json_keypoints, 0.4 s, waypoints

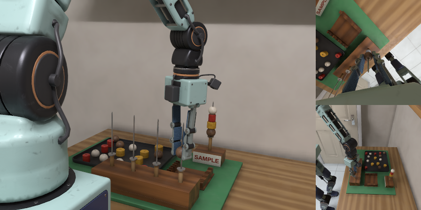R 453 -92 978, -1 0 -100, -52 -85 0, 29. Base. Camera -258 -327 1256, 90 39 -22, 40 -92 3
{"arm": {"points": [454.1, -92.2, 1098.4, 465.6, -70.8, 978.4, 440.1, -112.8, 978.5]}, "base": [0.0, 0.0, 0.000]}

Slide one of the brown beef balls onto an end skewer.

{"arm": {"points": [454.3, -92.1, 1067.9, 469.8, -64.4, 947.8, 436.5, -119.2, 947.9]}, "base": [-0.1, -0.2, 0.000]}
